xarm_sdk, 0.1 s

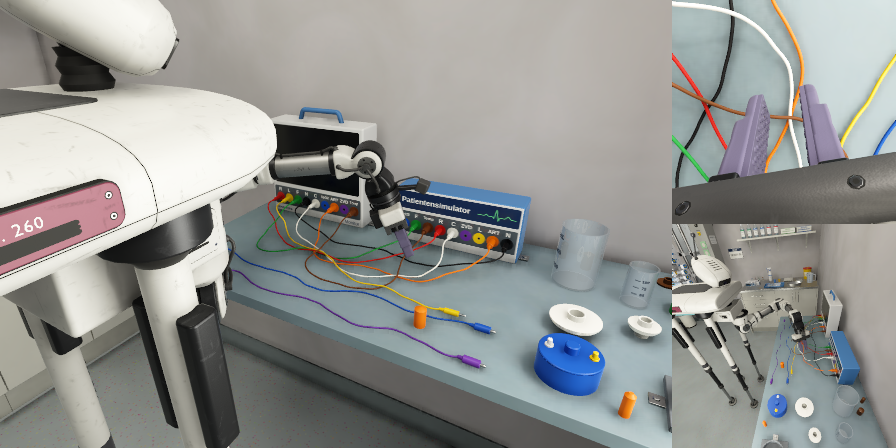R 704 -163 81, 20 -34 -92, -87 -50 -1, 24. Base. Camera -103 -472 535, 77 47 -42, 51 -86 -2
arm.set_servo_cartesian([704.2, -163.1, 81.0, -179.6, -23.2, -60.2])
arm.set_gripper_position(184)
base.move(0.0, 0.0, 0.0)

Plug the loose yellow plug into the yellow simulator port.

arm.set_servo_cartesian([678.3, -201.9, 81.0, -180.0, -23.5, -69.0])
base.move(0.2, 0.0, 0.0)
